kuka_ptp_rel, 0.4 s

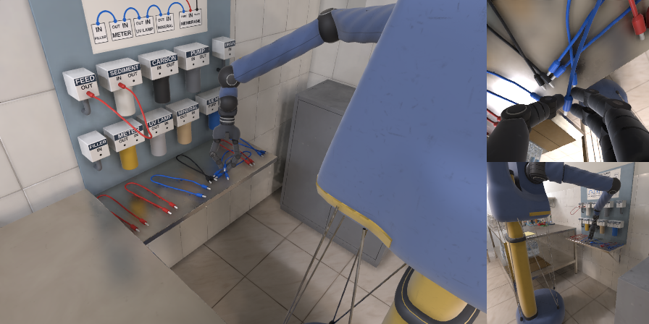R joints 78 26 -109 88 -60 4 -80, 718 -58 844, -17 19 -97, -63 -77 -4, 7, tips 0 -16 177, 15 13 178, -15 14 179. Torso joints 895. Base. Camera -124 678 1644, 58 -58 -57, -69 -73 4

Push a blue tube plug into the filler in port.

PTP_REL {A1 -1.33, A2 2.03, A3 6.67, A4 -1.11, A5 1.63, A6 4.32, A7 9.98}
GRIP(0.0)
SET_index({index_x 0.0, index_y -1.0, index_z -0.5})
SET_middle({middle_x 0.0, middle_y -1.0, middle_z -0.9})
